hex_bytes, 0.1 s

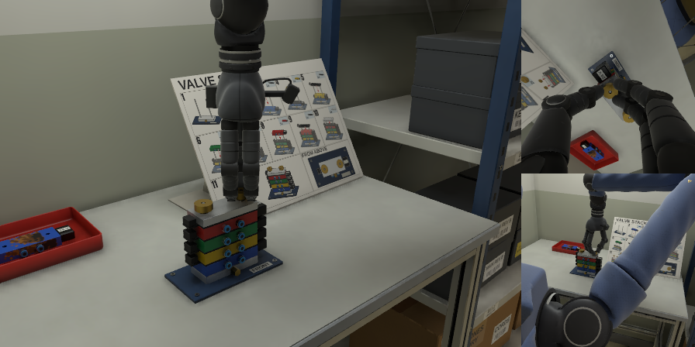R -30 286 701, -1 100 0, 2 0 -100, 14, tips 0 -18 176, 15 18 178, -15 18 178. Base. Camera 427, 0 36 93, 100 0 0

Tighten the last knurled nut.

8078068027F9803A5BFFF800800800800800800800800800800800800
